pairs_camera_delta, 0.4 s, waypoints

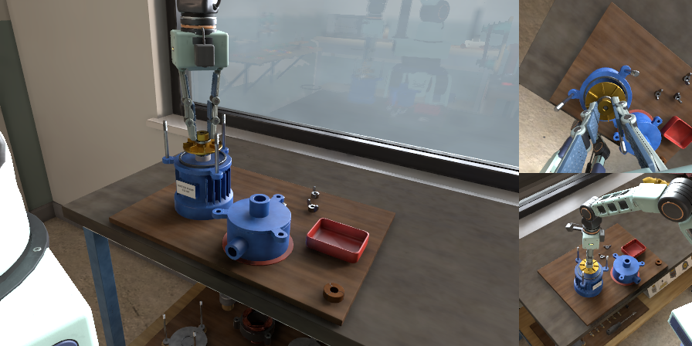R -116 -91 732, -4 90 43, 94 -12 33, 25. Base. Camera 423, 4 -90 -42

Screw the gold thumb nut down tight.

rotation rx=-0.4 ry=+10.2 rz=+4.8 grip=+15 | base forward=+0 left=+0 turn_left=+0.0
